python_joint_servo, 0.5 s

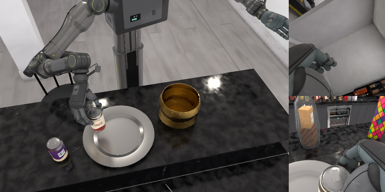R joints 19 60 121 -143 93 -89, 623 -500 1242, 39 28 -87, 58 -82 0, 60, tips 18 15 148, 25 93 149, 5 92 149, -15 87 145, -33 89 130. L joints 4 74 112 19 -19 155, 669 516 1395, 72 -69 8, -69 -71 14, 114, tips 18 13 147, 25 -124 148, 5 -124 149, -15 -125 145, -33 -123 122. Torso joints 932. Camera 1262 -595 2085, -57 31 -76, 47 88 0
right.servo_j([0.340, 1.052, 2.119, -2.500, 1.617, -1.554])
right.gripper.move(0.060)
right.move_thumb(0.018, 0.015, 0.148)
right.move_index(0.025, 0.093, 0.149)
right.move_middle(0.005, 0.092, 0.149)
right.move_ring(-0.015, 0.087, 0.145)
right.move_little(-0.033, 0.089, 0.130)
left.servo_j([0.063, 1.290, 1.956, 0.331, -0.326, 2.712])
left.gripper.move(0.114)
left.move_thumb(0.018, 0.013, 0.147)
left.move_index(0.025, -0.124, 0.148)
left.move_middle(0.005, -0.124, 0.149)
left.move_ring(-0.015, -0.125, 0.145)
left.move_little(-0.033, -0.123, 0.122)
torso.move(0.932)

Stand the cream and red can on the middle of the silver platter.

right.servo_j([0.448, 0.822, 2.017, -2.531, 1.579, -1.875])
right.gripper.move(0.045)
right.move_thumb(0.018, 0.025, 0.147)
right.move_index(0.025, 0.086, 0.148)
right.move_middle(0.005, 0.088, 0.149)
left.servo_j([0.061, 1.292, 1.957, 0.326, -0.325, 2.719])
